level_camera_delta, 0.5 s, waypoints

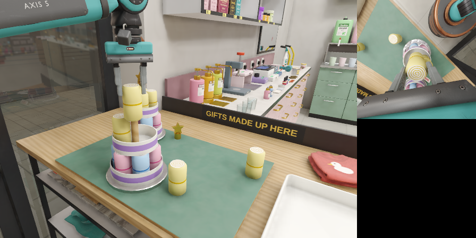R -123 141 568, 0 100 0, -94 0 -34, 50. Camera 446, 0 36 93, 100 -1 0

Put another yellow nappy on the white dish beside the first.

R500575500500501500497
